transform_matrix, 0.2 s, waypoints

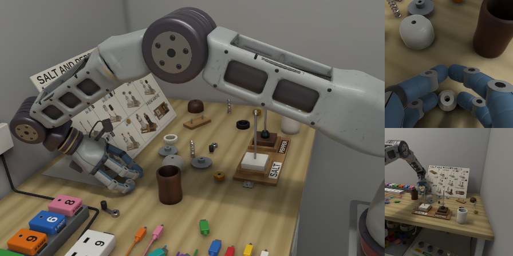R 868 -50 877, -63 -37 -68, -51 86 0, 0, tips 19 -7 146, 18 7 147, -18 17 147, -18 -21 147. Base. Camera 435 616 1376, 34 -83 -44, -93 -36 -6
matrix: -0.587 -0.507 -0.631 0.868 -0.346 0.862 -0.371 -0.050 0.732 0.000 -0.681 0.877; gripper: 0.000; thumb: 0.019 -0.007 0.146; index: 0.018 0.007 0.147; middle: -0.018 0.017 0.147; ring: -0.018 -0.021 0.147
base: 0.000 0.000 0.000

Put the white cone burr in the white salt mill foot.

matrix: -0.584 -0.508 -0.633 0.868 -0.349 0.861 -0.369 -0.050 0.733 0.005 -0.680 0.874; thumb: 0.019 -0.001 0.143; index: 0.018 -0.003 0.142; middle: -0.018 0.004 0.143; ring: -0.018 -0.007 0.143
